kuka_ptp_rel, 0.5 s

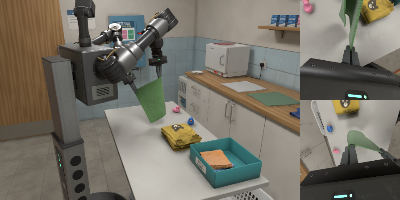R joints 125 4 -112 99 -71 27 104, 504 -63 1166, 8 -8 -99, -98 20 -9, 3. L joints 112 17 -118 141 -46 -27 150, 392 55 1050, 27 -39 -88, -82 -57 0, 3. Torso joints 813. Base. Camera -433 -1229 1533, 56 76 -34, 80 -60 -2

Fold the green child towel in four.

R: PTP_REL {A1 -0.25, A2 0.81, A3 -2.08, A4 2.81, A5 3.20, A6 0.46, A7 13.43}
R: GRIP(0.0)
L: PTP_REL {A1 4.12, A2 -3.06, A3 0.21, A4 0.74, A5 -1.81, A6 8.13, A7 5.26}
L: GRIP(0.5)
SET_torso({t1 1.7})
